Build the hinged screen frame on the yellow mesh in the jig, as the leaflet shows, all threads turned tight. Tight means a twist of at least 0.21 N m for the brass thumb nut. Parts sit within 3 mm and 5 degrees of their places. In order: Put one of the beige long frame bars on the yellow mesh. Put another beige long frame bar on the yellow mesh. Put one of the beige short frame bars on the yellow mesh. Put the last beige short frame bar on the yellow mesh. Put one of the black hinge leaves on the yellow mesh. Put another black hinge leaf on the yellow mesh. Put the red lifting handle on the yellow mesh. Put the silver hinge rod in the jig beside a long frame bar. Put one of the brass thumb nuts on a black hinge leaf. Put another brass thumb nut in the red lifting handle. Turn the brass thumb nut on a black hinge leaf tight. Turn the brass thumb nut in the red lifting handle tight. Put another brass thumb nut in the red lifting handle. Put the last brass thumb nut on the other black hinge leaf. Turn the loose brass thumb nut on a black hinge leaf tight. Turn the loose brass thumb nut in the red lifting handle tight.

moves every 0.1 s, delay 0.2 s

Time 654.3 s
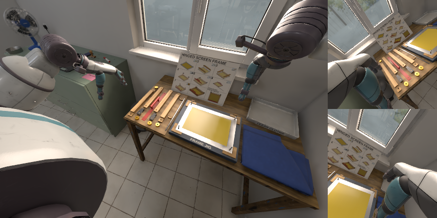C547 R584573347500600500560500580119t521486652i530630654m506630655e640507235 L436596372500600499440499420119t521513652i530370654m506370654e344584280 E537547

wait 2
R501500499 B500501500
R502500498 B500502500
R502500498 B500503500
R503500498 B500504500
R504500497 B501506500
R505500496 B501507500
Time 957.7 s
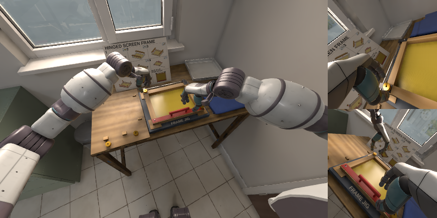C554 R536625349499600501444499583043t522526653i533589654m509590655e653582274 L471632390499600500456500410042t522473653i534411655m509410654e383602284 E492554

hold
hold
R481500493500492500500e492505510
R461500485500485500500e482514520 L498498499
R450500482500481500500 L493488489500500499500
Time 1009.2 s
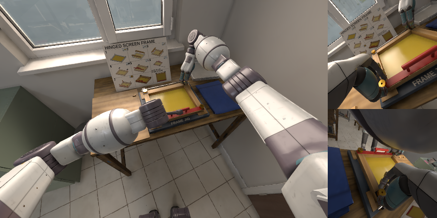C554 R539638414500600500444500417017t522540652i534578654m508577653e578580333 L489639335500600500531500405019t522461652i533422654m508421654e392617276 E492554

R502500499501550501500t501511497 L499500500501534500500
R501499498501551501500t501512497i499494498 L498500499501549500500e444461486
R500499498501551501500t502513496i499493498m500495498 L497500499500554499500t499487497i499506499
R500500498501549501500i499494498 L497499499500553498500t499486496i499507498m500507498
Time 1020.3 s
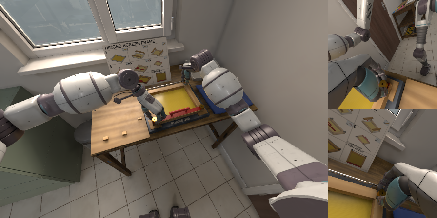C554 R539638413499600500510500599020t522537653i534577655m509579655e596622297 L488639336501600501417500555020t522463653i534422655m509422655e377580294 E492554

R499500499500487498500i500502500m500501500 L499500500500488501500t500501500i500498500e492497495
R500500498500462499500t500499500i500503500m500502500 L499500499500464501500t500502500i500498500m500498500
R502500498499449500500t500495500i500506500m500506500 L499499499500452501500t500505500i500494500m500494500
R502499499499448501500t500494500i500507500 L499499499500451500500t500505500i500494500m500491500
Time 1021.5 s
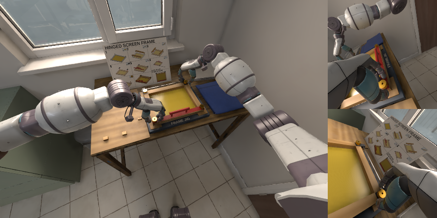C554 R540638414501600500412501547036t521530653i534586655m509586655e610605305 L488639335499600499412499453035t522469653i534414654m509414654e362586274 E492554

R498500502498448501500t500504500i500495500m500496500 L502499500501451500500t500496500i500503500m500503500
R498499501498445500500t500506500i500494500m500495500 L502499500501449500500t500495500i500504500m500504500
R498499501499444500500i500493500m500494500 L502499500502447501500m500504500e549542512
R498499501499444500500t500505500m500495500 L502498500501447501500t499496500i500504500m500504500
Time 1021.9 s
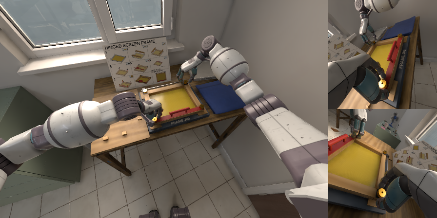C554 R540639414500600501402501481033t521531653i534584655m509585655e598595319 L488639335500600498458498409034t522469653i534414654m509415654e369600271 E492554

R499498501499456499500t500502499i500498499m500499499 L502498500501459501500t499497500i500504500m500504500
R499497500499477499500t501507498i499495498m500497498 L502499500501479502500t500497500i500504500m500504500
Rt501508498i499494498 Lt500499500i500499500m500501500
Rt501510498i499492498m499496499 L501499500501499501500t501493498i499502499m500502498
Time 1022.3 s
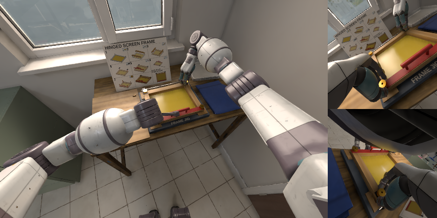C554 R539639414499600501440500420022t521537653i534580655m509579654e579580332 L489639335502600499526499404023t521463653i534420654m509420654e389616275 E492554

Rt502513496i499491497m499495498 Lt501488497i499504499m500505498
Rt501510497i499492498m500497499 Lt501489497
Rt501508498m500498500 Lt501493498i499503499m500504499
Rt502513497i499491498m500496499 Lt501492498i499504499m499505498
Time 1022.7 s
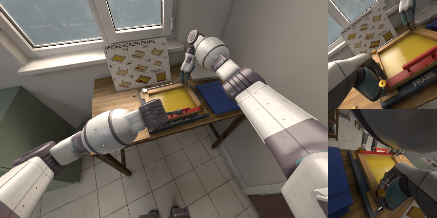C554 R539639414500600500445500416018t521539652i534579655m508576653e576579333 L489639335500600500532500405019t522460653i534422654m509421654e391617275 E492554

Rt502518495i498488497m500494498
R500499500500504500500t502517495 Lt500492498i500503499
R501499500500510500500t502517495m500494498 Lt500493498m500504499
R501499500500515500500t502516495
R501499500500517500500 Lm500503499
R500499500500517500500t505517495m499493497
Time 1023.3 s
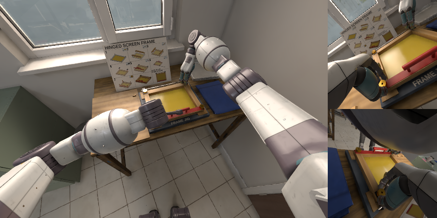C554 R539638414500600500440500420017t520540653i534578655m509576653e578580333 L489638335500600500532500405018t521461653i534422654m508422654e391617276 E492554

R500499500501517500500t506518495i498488497m499492497
R500499500501517500500t507519495
R501499499500517501500t508518495i498489497e521511489
R501499499500515501500t509516495i498490496m500494497
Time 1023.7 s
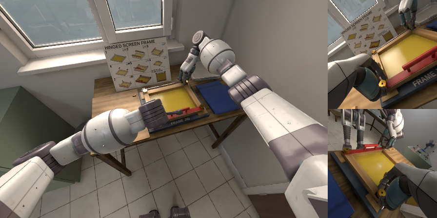C554 R539638414501600500421501439016t517540652i534577655m509576654e586586328 L489638335500600500532500405018t521461653i534422654m508422654e391617276 E492554

R500499499500511501500t510514496i498491497m500495498
R500499499501508500500t510513497i498492497m500497499
R499499499501506500500t511512497
R500499499500506500500
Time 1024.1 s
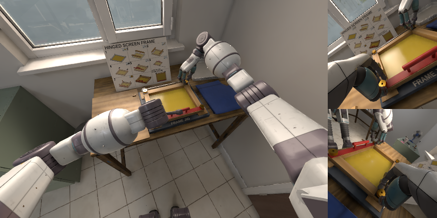C554 R540638414500600499411500454015t516540652i535576655m509574653e591589325 L489638335500600500532500405018t521460653i534422654m508422654e391617275 E492554

R500499499500506500500t512512497
R500499499500505500500
hold
Rt512513497
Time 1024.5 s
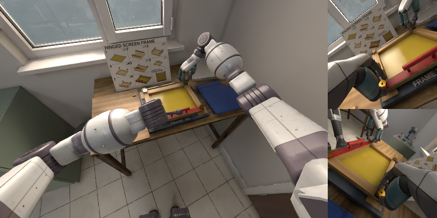C554 R540638414501600500408501462015t516539652i535576655m509574653e593591323 L489638335500600500532500405018t521461653i534422654m508422654e391617275 E492554

hold
hold
R500499499500504500500t514521493i497488496m500494497
R500499499500508500500t515527490i496485495m500491496
R500499499501510500500t515528490
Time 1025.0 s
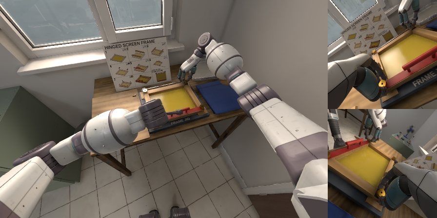C554 R540638414501600500407500463015t517539652i535576655m509574653e594591323 L489638335500600500532500405018t521461653i534422654m508422654e391617275 E492554

R500499499501511500500t515527490i496484494
R500499498500511500500
R500499498500510500500
R500499498500506500500t516527490
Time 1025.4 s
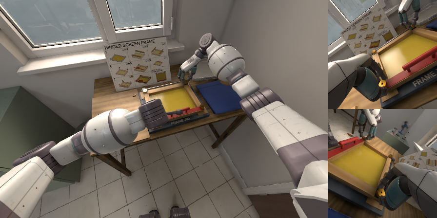C554 R540638414501600500403501475014t517540652i534577655m509573653e597593320 L489638335500600500532500405018t521461653i534422654m508422654e391617275 E492554

Lt500492498
Lt501491498i499503500m500504499
R500499499500500500500 Lt500493498m501503499
Rt517527490
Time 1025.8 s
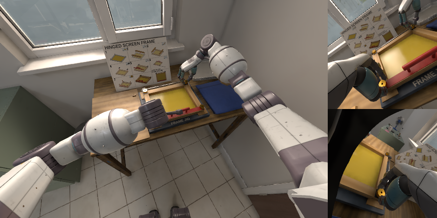C554 R540638414500600500402500483014t517540652i534577655m509573653e599595318 L489638335500600500532500405018t521461653i534422654m508422654e391617275 E492554

hold
Lm500503499
L500500499
Rt518527490i497483494 Lt501490498m500504499
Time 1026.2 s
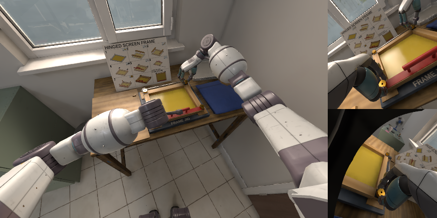C554 R540638414500600500402500482015t518540652i534577655m509573653e598595319 L489638335500600500532500405018t521461653i533422654m509422654e391617275 E492554

Lt501484496i499506498m499507498
L500500499500502500500t501484495i499507498m499508497
L500500500500508500500t501483495i499508498m500509497
L500500500500514500500t501484495m500508497
L500499500500517500500
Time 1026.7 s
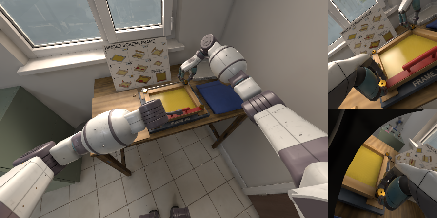C554 R540638414500600500402500482015t519540652i535577655m509573653e598595319 L489638335500600500530500405017t521460653i533423654m508422654e390616275 E492554

L500500499500519500500t500482494i499508497m500508497
L500500499500519499500t499480494i499509497m500508497e477484494
L500500500500519499500t499480493
L500499500500518499500
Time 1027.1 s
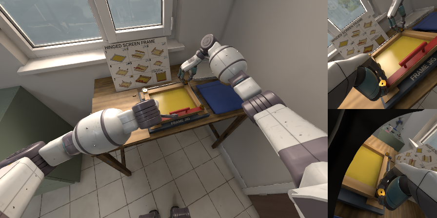C554 R540638414500600500402500482015t519540652i535577655m509573652e598595319 L489638335499600500509500400016t523460653i533423654m508423654e384613274 E492554

L500499500500518499500t498481494
Ri496482494m499493497 L500499500501519499500t497481494
L500499500501517499500
L501499500500511499500
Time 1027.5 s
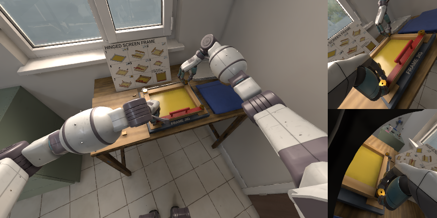C554 R540638414500600500402500482015t519540652i535577655m509573652e598595319 L488638335500600500480500402016t524460653i534423654m508424654e374605271 E492554

hold
Lt495482494m500507497
hold
L501499500500501500500t495478493i498511497m500508497
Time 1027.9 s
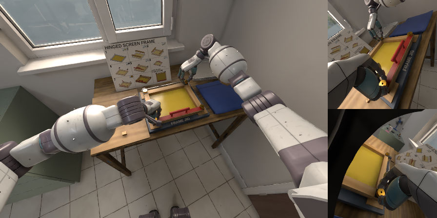C554 R540638414500600500402500482014t519540652i534578655m508572652e598595319 L488639335500600500468500405016t524460653i534423654m508424654e372603270 E492554

L501500500500505500500t496474491i498513496m500510496e495493501
L501500500500509500500t496473490
L501500500501511500500m501511495
L500500500501512500500
L500499500500512500500
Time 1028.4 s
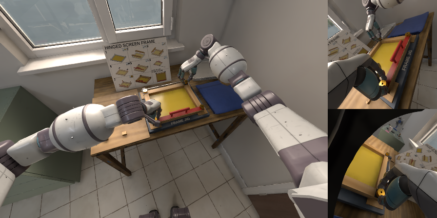C554 R540638414500600500402500482014t519540652i534578655m508572652e598595319 L488639335500600500461500408015t524460653i534423654m508424654e370601270 E492554

L501499500500511499500
Ri496481493m500494498 Lt494473490
hold
L501500500500501500500
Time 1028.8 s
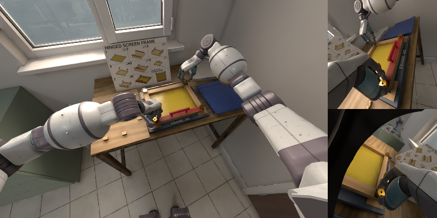C554 R540638414500600500402500482014t519540652i534578655m508572652e598595319 L488639335500600500449500414016t524460653i534423654m509424654e367598270 E492554

R500500499500500500500 L500500499500500500500
hold
hold
hold
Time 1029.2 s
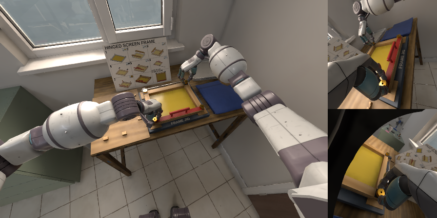C554 R540638414500600500402500481014t520540653i534578655m508571653e598594319 L488639335500600500448500415016t524459653i534423654m509424654e367598269 E492554

R501499499 Lt493474489m500511495
R500500500500500500500
hold
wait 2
R500500500500500500500
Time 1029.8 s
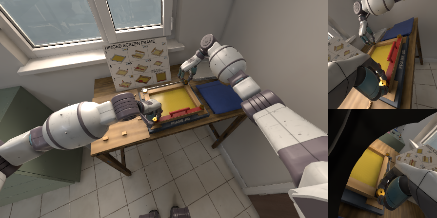C554 R540638415500600500402500480014t520540653i534578655m508571652e598594319 L488639335500600500448500414016t524459653i534423654m509424654e367598269 E492554

Lt492474490
hold
Ri496480493m500497498
hold
Rt509516495i498489496m500498499 Lt495486496i499507498m500506498
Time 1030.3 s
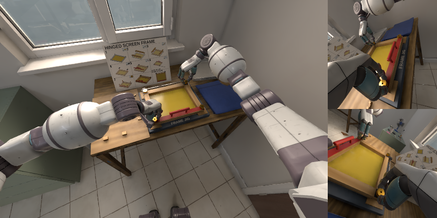C554 R540638415500600500402500479014t521540653i534578655m508570652e597594320 L488639335500600500448500414016t523459653i534423654m509424654e367598269 E492554

R500499499500503500500t501501500i500499500m500499500 L501499500t500499500i500501500m500501500
Rt500499500i501500500m500500501 Lt501500500i500499500m500499500
R501499499i500501500m500501500 Lt500500499
Rt502500500 Lt499500500i500499500m500499500
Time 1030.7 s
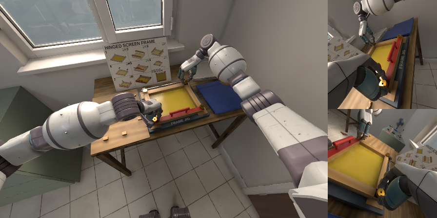C554 R540638414500600500402500481016t519539653i534579655m509571653e597594319 L488639335500600500448500414018t524461653i535422655m509423655e367598269 E492554

Rt502500500i499501500m500502500 L500500500t499500500i500499500m500499500
Rt502496500i499504500m500505500 Lt499504500i500495500m500495500
Rt502492500i499507499m500513501 Lt498509500i499492500m501491500
Rt501489500i500510499m500518501 Lt497512500i499491500m501488500
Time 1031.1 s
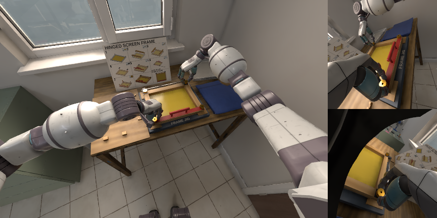C554 R540638414500600500402500482019t520537653i534581655m508573653e598594319 L488639335500600500448500415021t524462653i535421655m509421655e367598270 E492554

Rt500492500i500506499 Lt498508500m500493500
Rt500496500m500506501
Rm501500500
Rm501498500 Lm500501500
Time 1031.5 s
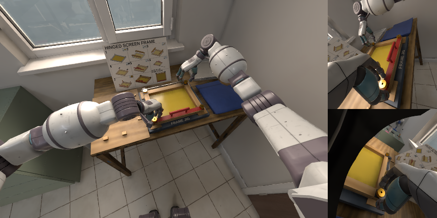C554 R540638414500600500402500482043t521527653i534590654m509591654e598594319 L488639335500600500447500415042t522473653i534411655m509410655e367598270 E492554

Rm500499500
hold
L500499500
hold
R500499500
R500494500 L500495500
R500483500 L500483500
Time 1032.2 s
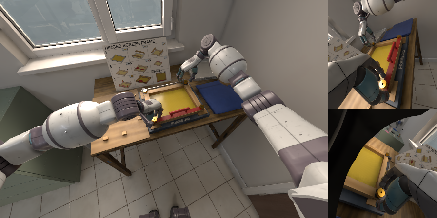C554 R540638414500600500402500482043t521526653i533590654m509590654e598594319 L488638335500600500447500415043t522474653i534411655m509411655e367598270 E492554

R499473500501497499500 L500471504500503500500
R498467500500492500500 L498464513500509500500
R495467501500487500500 L496466525500514500500
R490468504500483500500 L494474538500517500500
